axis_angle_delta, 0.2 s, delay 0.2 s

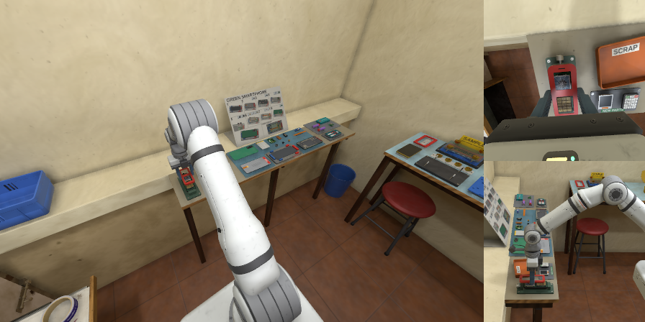R 681 -32 68, -1 0 -100, -6 -100 0, 49. Camera -6 103 712, 63 -42 -65, -55 -83 0

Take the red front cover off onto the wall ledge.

position: 8.9 -2.6 -0.1; rotation: 0.01 -0.99 -0.16 0.2; gripper: 3.9
